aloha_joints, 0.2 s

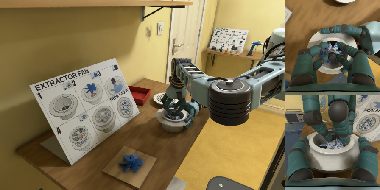R joints 8 0 -52 87 -112 18 -153, 404 223 43, 39 92 -11, 92 -39 1, 112, tips 20 -68 130, 19 70 129, -19 70 130, -19 -70 129. L joints 65 69 -73 123 -102 78 -86, 421 225 79, 12 -14 -98, -75 -66 1, 23, tips 18 19 131, 19 -19 131, -19 -17 130, -19 16 131. Torso joints 724. Base. Camera 162 936 520, 46 -77 -45, -85 -52 2
[1.134, 1.197, -1.280, 2.139, -1.775, 1.366, -1.496, 0.20, 0.018, 0.019, 0.131, 0.019, -0.019, 0.131, -0.019, -0.017, 0.130, -0.019, 0.016, 0.131, 0.141, 0.005, -0.899, 1.526, -1.952, 0.310, -2.665, 1.00, 0.020, -0.068, 0.130, 0.019, 0.070, 0.129, -0.019, 0.070, 0.130, -0.019, -0.070, 0.129, 0.724, 0.000, 0.000, 0.000]

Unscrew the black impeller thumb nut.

[1.114, 1.181, -1.264, 2.174, -1.901, 1.427, -0.814, 0.20, 0.018, 0.019, 0.131, 0.019, -0.020, 0.131, -0.019, 0.001, 0.123, -0.019, -0.001, 0.124, 0.144, 0.006, -0.902, 1.515, -1.942, 0.308, -2.672, 1.00, 0.018, -0.068, 0.130, 0.019, 0.071, 0.129, -0.019, 0.070, 0.130, -0.019, -0.070, 0.129, 0.724, 0.000, 0.000, 0.000]
